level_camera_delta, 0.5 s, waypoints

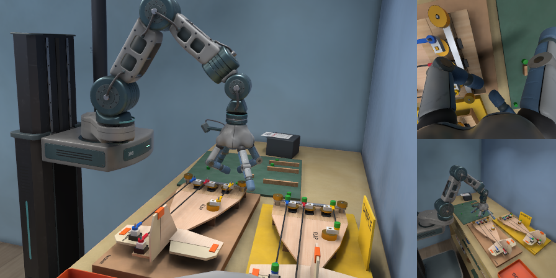R 86 385 1122, 0 100 0, 95 0 31, 20, tips 0 -20 127, 124 0 138, 0 19 128, -124 0 138. Base. Camera 1254, 1 24 97, 100 -4 0

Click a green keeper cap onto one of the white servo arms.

R520530593500448500501t500500500i500500500m500500500r500500500 B500500500
